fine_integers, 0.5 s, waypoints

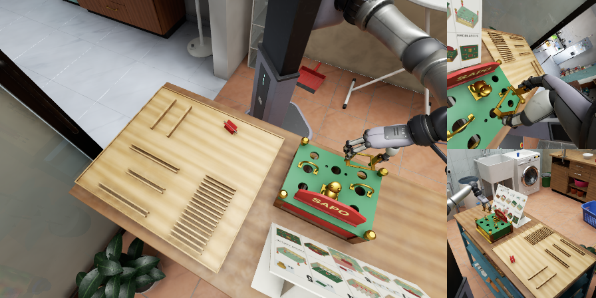R -187 -633 243, 1 0 -100, -86 51 -1, 61, tips 12 2 105, 21 76 105, 6 76 105, -8 37 47. Base. Camera -581 -783 748, 11 47 -88, 96 -27 -3
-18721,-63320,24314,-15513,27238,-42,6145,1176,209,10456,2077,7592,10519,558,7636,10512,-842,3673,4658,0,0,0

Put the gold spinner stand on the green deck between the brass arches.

-17297,-61002,18687,-12454,28720,48,4681,1376,1609,10556,2057,7006,10534,529,6888,10439,-841,3677,4651,12,5,3
